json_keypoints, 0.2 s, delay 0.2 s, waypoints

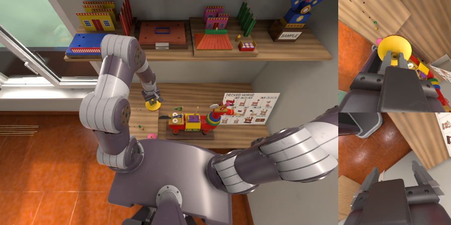R 217 -425 321, 2 -1 -100, 93 -36 2, 94. L 417 186 369, 1 1 -100, 64 -77 0, 21. Base. Camera 5 9 1072, 45 8 -89, 17 -99 0
{"right": {"points": [215.5, -423.7, 440.9, 164.2, -404.3, 319.9, 270.6, -445.2, 321.9]}, "left": {"points": [415.9, 185.1, 489.3, 430.6, 170.0, 369.4, 404.0, 201.8, 369.3]}, "base": [0.0, 0.0, 0.000]}

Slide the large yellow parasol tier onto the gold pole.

{"right": {"points": [215.4, -424.1, 440.9, 164.1, -404.6, 319.9, 270.5, -445.5, 322.0]}, "left": {"points": [412.7, 105.6, 552.4, 425.7, 91.8, 432.4, 401.2, 120.4, 432.4]}, "base": [-0.1, 0.1, 0.001]}
